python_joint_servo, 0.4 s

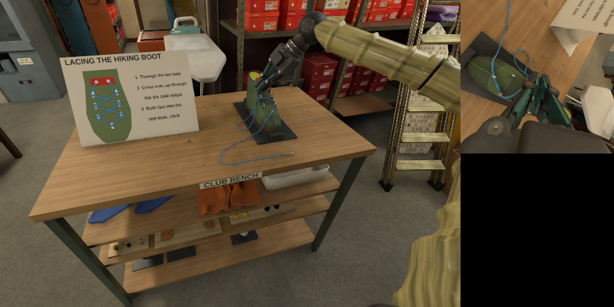R joints 117 67 76 92 -61 -70 -86, 803 -413 165, 33 47 -82, 86 20 47, 5. Torso joints 411. Camera 130 -31 470, 72 -28 -63, -36 -93 0
arm.servo_j([2.038, 1.169, 1.334, 1.606, -1.071, -1.226, -1.494])
arm.gripper.move(0.005)
torso.move(0.411)

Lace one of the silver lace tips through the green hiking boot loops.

arm.servo_j([2.034, 1.167, 1.329, 1.594, -1.080, -1.212, -1.501])
arm.gripper.move(0.000)
